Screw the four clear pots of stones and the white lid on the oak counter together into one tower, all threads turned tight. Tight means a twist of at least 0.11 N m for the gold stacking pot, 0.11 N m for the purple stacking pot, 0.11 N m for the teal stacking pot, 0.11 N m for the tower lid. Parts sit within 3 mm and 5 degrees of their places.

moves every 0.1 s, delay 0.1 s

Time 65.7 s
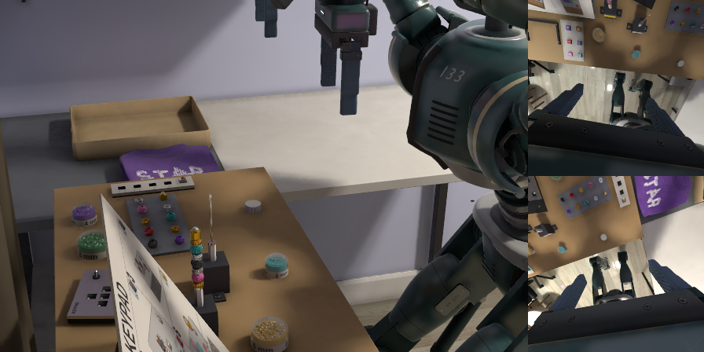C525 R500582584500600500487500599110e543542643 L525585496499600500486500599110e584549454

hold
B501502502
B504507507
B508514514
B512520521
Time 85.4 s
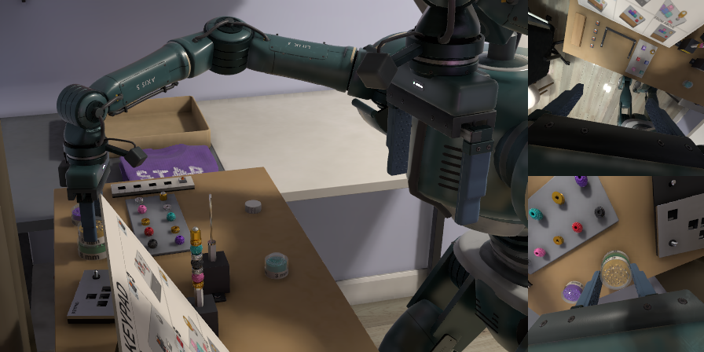C525 R428655531499600501480500402049e482590582 L541585422499600500461500592110e609557406

R499515501499552499500
R499515501500552499500
R499515502499552499500
R499515502499553499500
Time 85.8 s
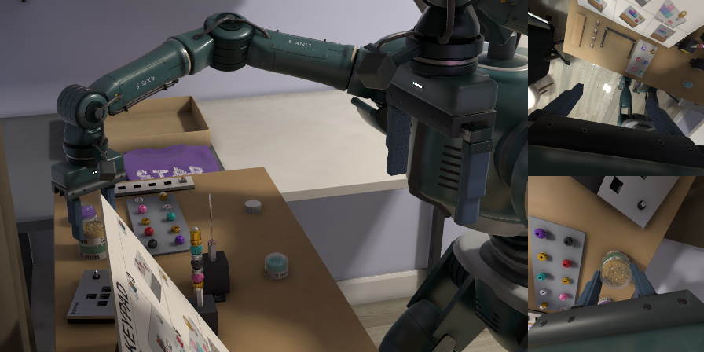C525 R428655531499600501424499436049e482588581 L541585422499600500461500592110e609557406

R499515502500551499500
R499515502500545499500
R499515502500537499500
R500515502500528499500
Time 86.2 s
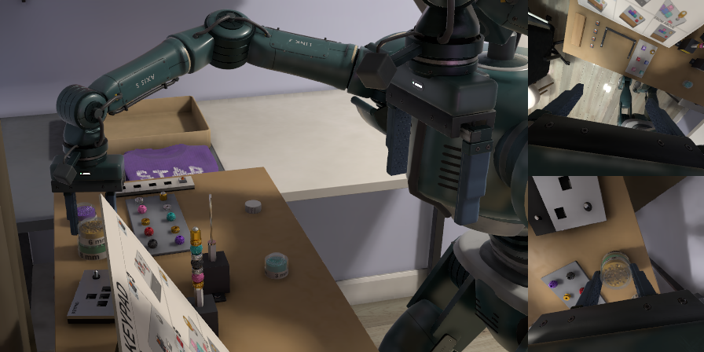C525 R428655531499600500400499503049e483587581 L541585422499600500461500592110e609557406

R500514503500520498500
R500513502500511498500
hold
hold
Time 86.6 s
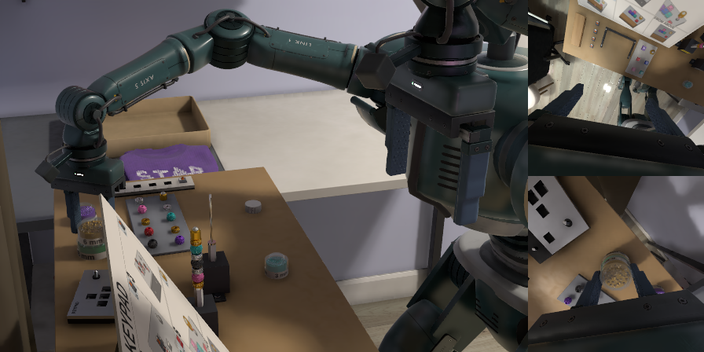C525 R428655531499600500405499532049e483587580 L541585422499600500461500592110e609557406

R501507502
R501502502501501499517e501496499
R501501502
hold
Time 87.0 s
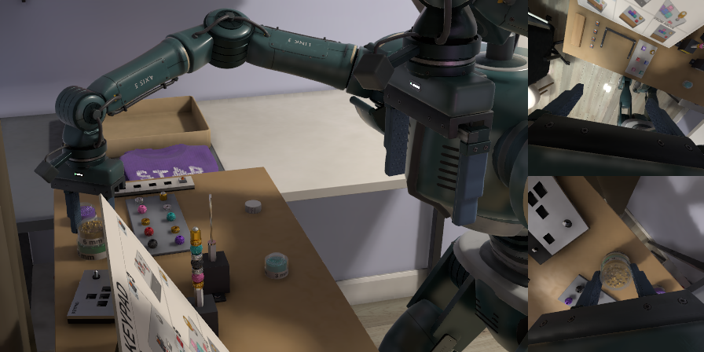C525 R428656531499600500405499532053e483586580 L540585422499600500461500592110e609557406

hold
hold
hold
R500499500500496500500
R500496500500490500500
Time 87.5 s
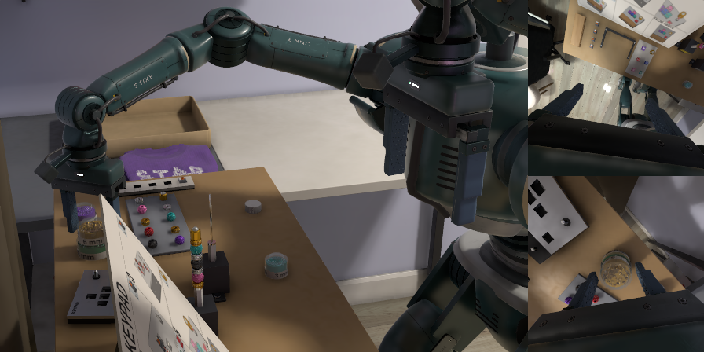C525 R428655532500600500405500532066e483586580 L540585422499600500461500592110e609557406

R500491501500477500500
R499487501500464500500
R497486503500457500500
R495488506500454500500
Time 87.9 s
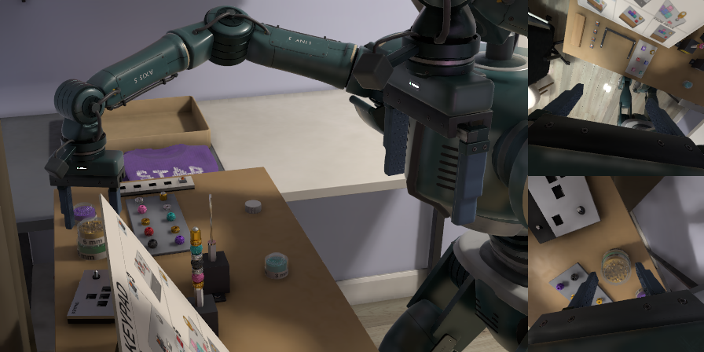C525 R428652532500600500400500500066e483585581 L540585422499600500461500592110e609557406

R493491510500454501500
R492494513500453501500
R491496514500453500500
R491497515500452500500
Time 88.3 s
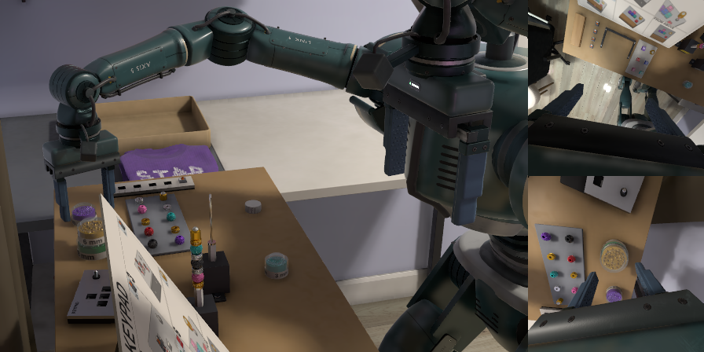C525 R425648536499600500423500436066e483586583 L540585422499600500461500592110e609557406

R492497516500453500500
R493498517500453501500e501500507
R494498516500453501500
R494497517500452501500
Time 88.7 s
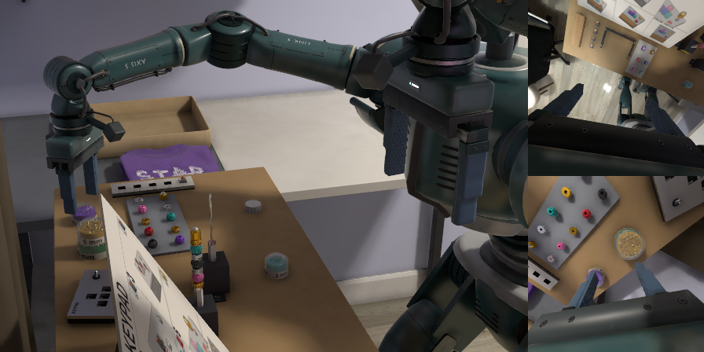C525 R422646543500600500483500402066e483588585 L540585422499600500461500592110e609557406

R494498517500453500500
R494498516500453500500
R494498517501452500500
R495498517500453501500
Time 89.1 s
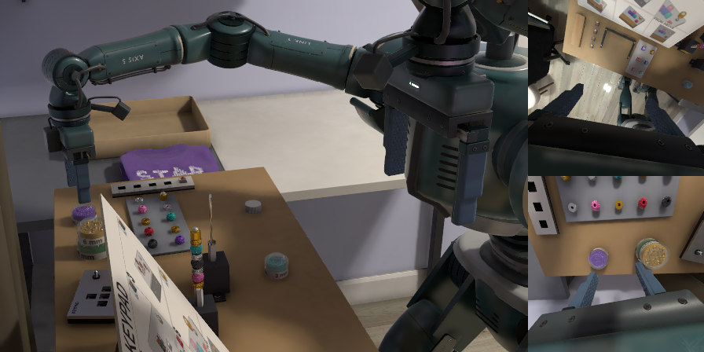C525 R419645550500600500551499414066e483589588 L540585422499600500461500592110e609557406

R495502516500455501500
R496506513500461500500
R497511508500473500500
R498514504500486500500
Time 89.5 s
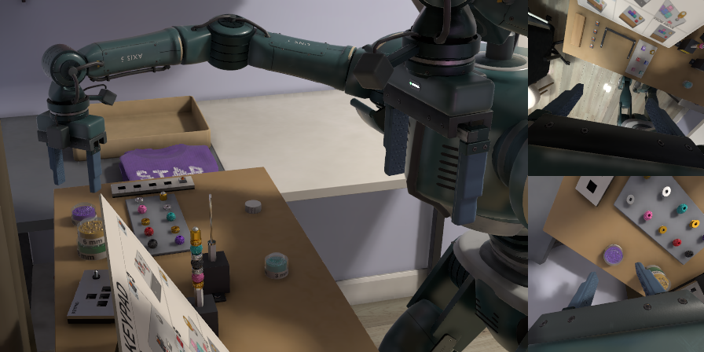C525 R417647557500600500595499468066e483592591 L540585422499600500461500592110e609557406

R500512501
R500506500500499500500
hold
hold
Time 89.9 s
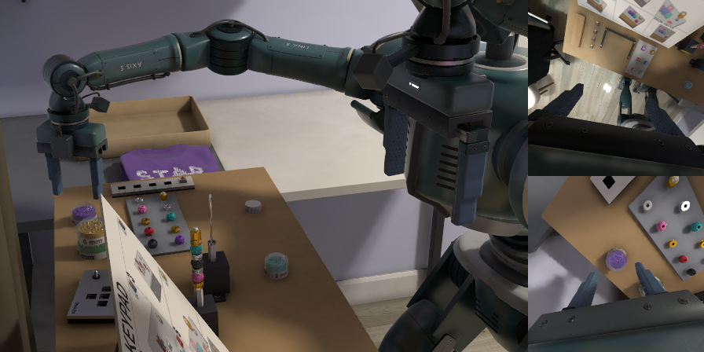C525 R417650558501600500597499476066e483593591 L540585422499600500461500592110e609557406

hold
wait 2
R501504501
R502509502
R502516502501500501500
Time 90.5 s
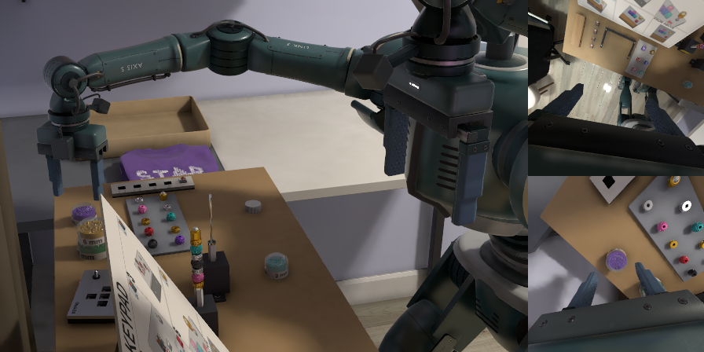C525 R417652558500600500597500475066e483594591 L540585422499600500461500592110e609557406

R502520502
R501519501
R500515501500500500484
R500511500
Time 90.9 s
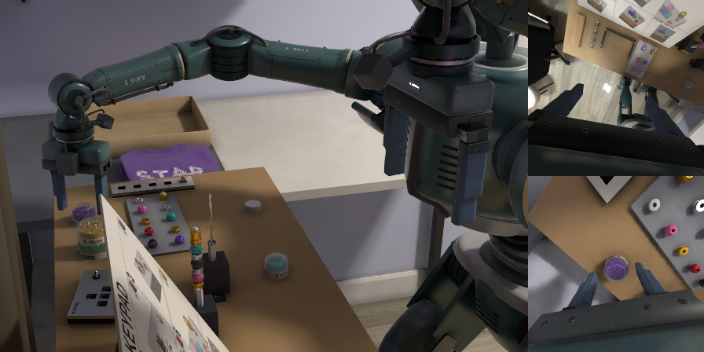C525 R417660559500600501597501476061e483597593 L540585422499600500461500592110e609557406

R500506500
hold
hold
R500500500500500500483
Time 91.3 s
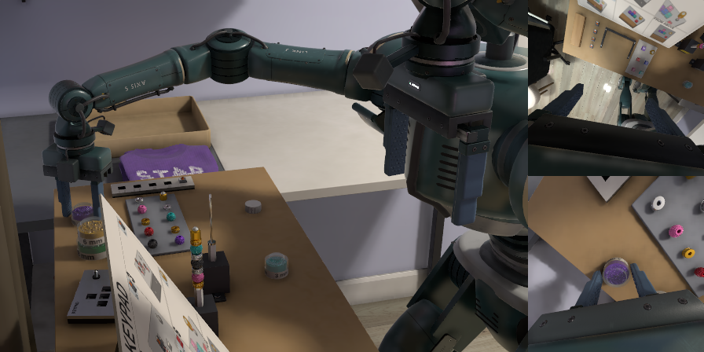C525 R417662559500600501597501476050e483598593 L540585422499600500461500592110e609557406

hold
hold
hold
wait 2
R500497500500495500500e500495499
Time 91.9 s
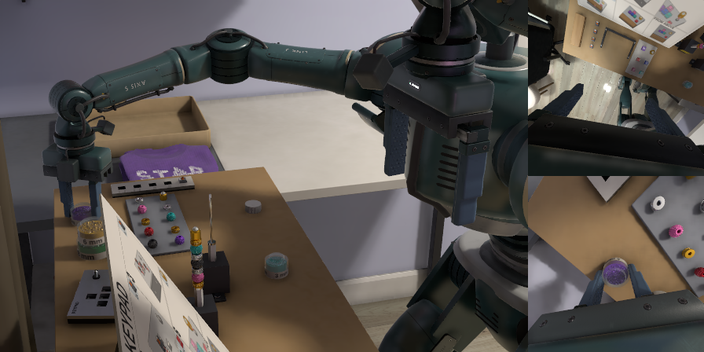C525 R417662559500600501597501476042e483598593 L540585422499600500461500592110e609557406

R500492499500488500500
R501483497500474500500
R502475494500461500500
R503474488500454500500
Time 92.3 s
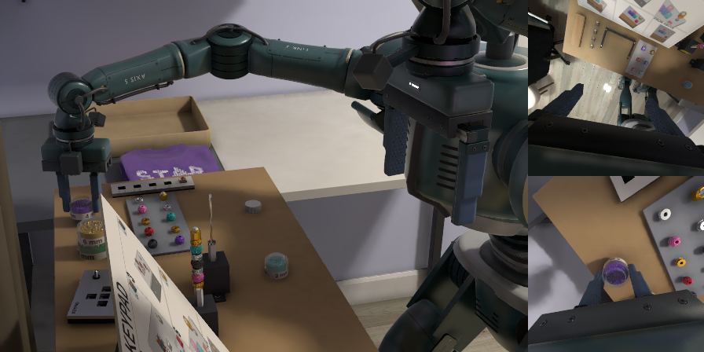C525 R418657558500600500600500503042e483596593 L540585422499600500461500592110e609557406

R505477480500450500500
R507483473500449500500
R508486470500448500500
R508485469500448500500
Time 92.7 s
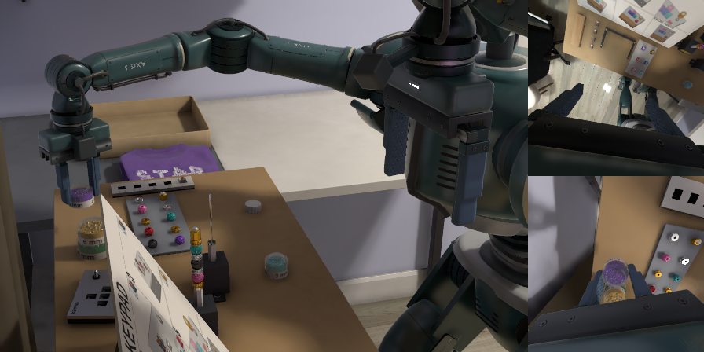C525 R420648548500600500571500570042e483592590 L540585422499600500461500592110e609557406

R507483470500449500500
R508482471500449500500e499490482
R510484474500452500500
R509491479500460500500
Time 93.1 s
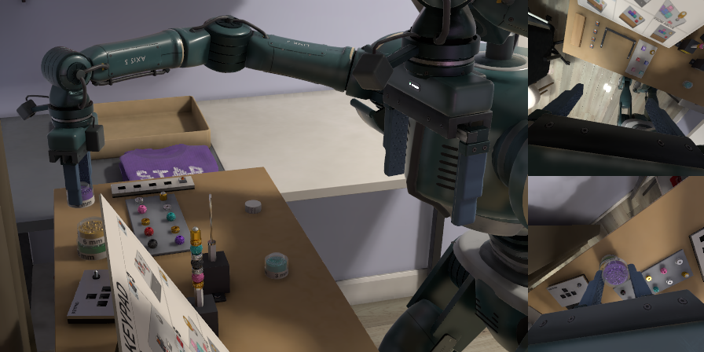C525 R424640534500600500494500600042e482589581 L540585422500600500461500592110e609557406

R507499486500472500500
R504503493500486500500
R501503498500495500500
R500502500
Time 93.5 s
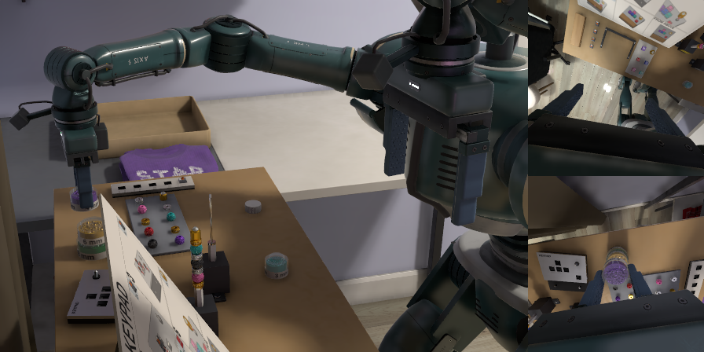C525 R426640530500600500468500595042e482589580 L540585422499600500461500592110e609557406

hold
hold
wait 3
R501503501
R501507502
